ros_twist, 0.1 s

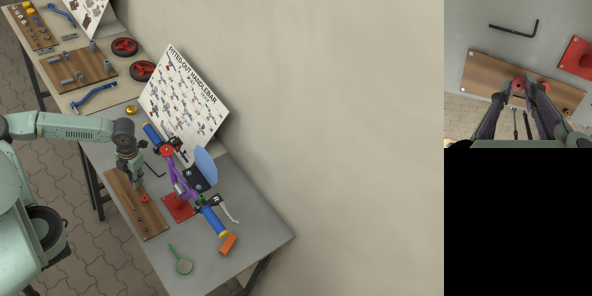R 570 176 58, 5 -9 -99, 37 -92 11, 25. Base. Camera 256 -554 1263, 44 45 -78, 82 -56 14

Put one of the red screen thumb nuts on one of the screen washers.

twist: {linear: {x: -0.047, y: -0.108, z: 0.204}, angular: {x: -0.10, y: 0.29, z: 0.58}}
gripper: {position: 0.000}
cmd_vel: {linear: {x: 0.000, y: 0.000}, angular: {z: 0.00}}
